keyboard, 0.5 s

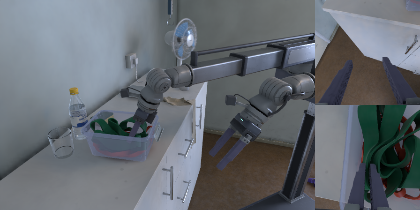R -101 443 668, -42 90 8, 24 2 97, 8. L 163 416 518, -60 79 -15, -8 13 99, 60. Camera 529, -1 43 90, 100 2 0

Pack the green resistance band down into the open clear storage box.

R> f4 s1 x4 L> f4
